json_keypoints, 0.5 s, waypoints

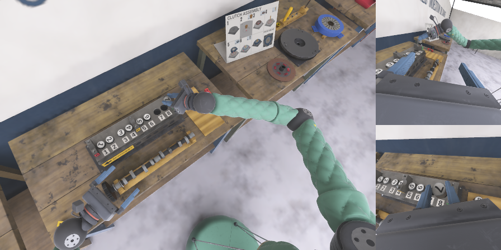R 870 -132 212, 74 33 -58, 41 -91 1, 34. L 653 198 274, 24 -97 -7, -97 -25 3, 110. Base. Camera 481 119 983, 28 -30 -91, -59 -80 8
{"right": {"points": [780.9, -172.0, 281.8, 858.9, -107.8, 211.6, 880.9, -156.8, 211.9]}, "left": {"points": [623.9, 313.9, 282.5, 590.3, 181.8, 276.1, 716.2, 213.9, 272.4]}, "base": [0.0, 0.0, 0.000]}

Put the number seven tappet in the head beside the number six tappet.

{"right": {"points": [799.6, -121.9, 230.0, 879.8, -61.5, 160.4, 898.4, -103.3, 160.7]}, "left": {"points": [623.7, 313.9, 282.9, 590.1, 181.8, 276.4, 716.0, 213.9, 272.8]}}
